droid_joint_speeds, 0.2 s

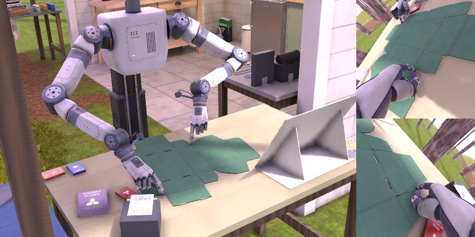R joints 45 47 -66 77 54 -33 14, 630 -287 2, 6 2 -100, 94 33 6, 0, tips 33 78 95, 28 114 120, 5 40 64, -10 37 59, -22 37 55. L joints 38 49 -81 122 26 -56 40, 379 105 14, -8 6 -100, -76 64 10, 0, tips 33 -78 94, 28 -110 121, 6 -40 64, -10 -37 59, -22 -37 54. Torso joints 760. Base. Camera 1864 -862 880, -79 47 -40, 53 85 -5

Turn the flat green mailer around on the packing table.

[-0.21, 0.33, 0.05, 0.57, -0.25, -0.20, 0.37, 1.00, 0.000, 0.000, 0.000, 0.003, -0.005, 0.003, 0.000, 0.000, 0.000, 0.000, 0.000, 0.000, 0.000, 0.000, 0.000, -0.08, 0.24, 0.00, 0.11, -0.02, 0.14, -0.03, 1.00, 0.000, 0.000, 0.000, 0.000, 0.000, 0.000, 0.000, 0.000, 0.000, 0.000, 0.000, 0.000, 0.000, 0.000, 0.000, 0.000, 0.000, 0.000, 0.00]
